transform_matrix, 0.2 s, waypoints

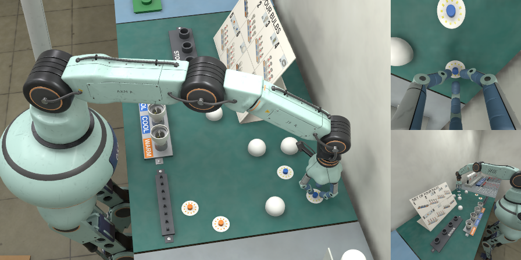R 653 -206 39, 0 0 -100, 100 2 0, 19, tips 0 -18 147, 15 9 147, -15 9 146. Base. Camera 228 -902 1265, 7 62 -78, 99 -14 -2
matrix: -0.016 1.000 0.001 0.653 1.000 0.016 -0.002 -0.206 -0.002 0.001 -1.000 0.039; gripper: 0.019; thumb: 0.000 -0.018 0.147; index: 0.015 0.009 0.147; middle: -0.015 0.009 0.146
base: 0.000 0.000 0.000

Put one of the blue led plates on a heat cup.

matrix: -0.016 1.000 0.001 0.651 1.000 0.016 -0.002 -0.207 -0.002 0.001 -1.000 0.030; index: 0.016 0.009 0.146
